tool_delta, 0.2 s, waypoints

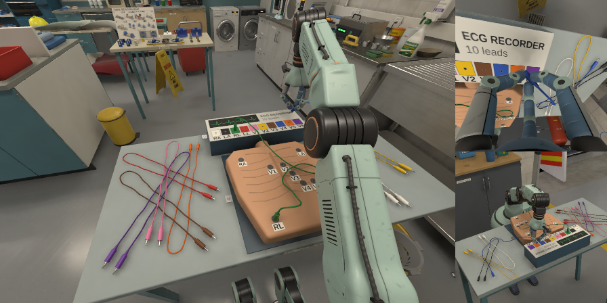R 263 342 580, 14 99 -3, 98 -15 -14, 11, tips 0 -20 147, 10 1 145, -11 1 146. Base. Head -13 46. Camera 484, 0 72 70, 100 0 0

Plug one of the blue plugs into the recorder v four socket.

R489468489473503485489t500500500i483499492m516499492 B500500500 E500500
